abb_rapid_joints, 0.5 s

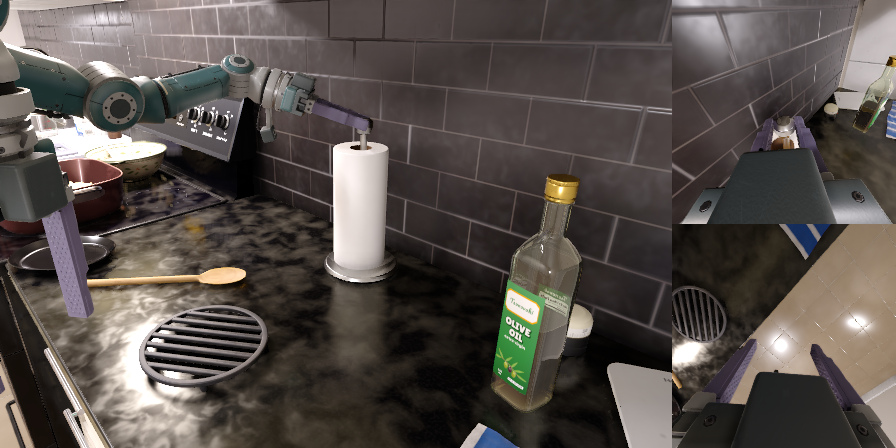R joints 85 5 -79 94 -94 101 -92, 295 23 231, 0 0 -100, 0 -100 0, 80. L joints 39 53 25 39 76 -56 -63, 468 591 284, 94 6 -33, 6 -100 0, 30. Torso joints 729. Camera 555 -212 436, -15 91 -39, 99 16 0
T_ROB_R: MoveAbsJ [85.1,4.9,-79.1,93.6,-94.3,100.7,-92.2], vmax, fine, tool0;
T_ROB_R: g_MoveTo 80.0;
T_ROB_L: MoveAbsJ [39.4,53.1,25.1,39.3,76.0,-56.1,-63.1], vmax, fine, tool0;
T_ROB_L: g_MoveTo 30.3;
Set_torso [728.9];

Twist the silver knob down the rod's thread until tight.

T_ROB_L: MoveAbsJ [39.2,53.1,25.0,39.4,75.8,-55.9,-62.8], vmax, fine, tool0;
T_ROB_L: g_MoveTo 43.3;
